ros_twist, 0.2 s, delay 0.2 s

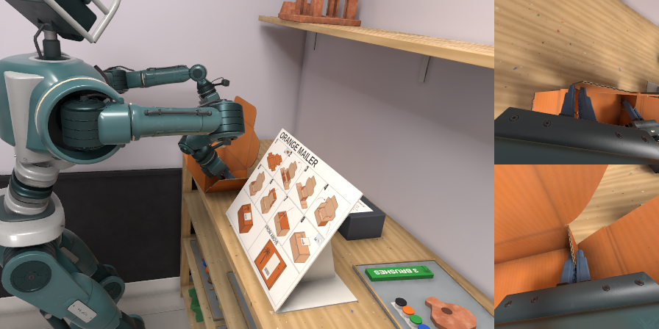R 539 -32 854, 72 -13 -68, -18 -98 0, 3. L 627 225 970, 36 -33 -87, -27 -93 24, 8. Base. Camera -115 -1083 1408, 51 77 -37, 85 -53 8

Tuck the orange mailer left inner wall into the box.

right_twist: {linear: {x: 0.000, y: 0.000, z: 0.000}, angular: {x: 0.00, y: 0.00, z: 0.00}}
right_gripper: {position: 0.005}
left_twist: {linear: {x: -0.113, y: 0.199, z: -0.068}, angular: {x: 0.20, y: 0.60, z: 0.01}}
left_gripper: {position: 0.008}
cmd_vel: {linear: {x: 0.000, y: 0.000}, angular: {z: 0.00}}
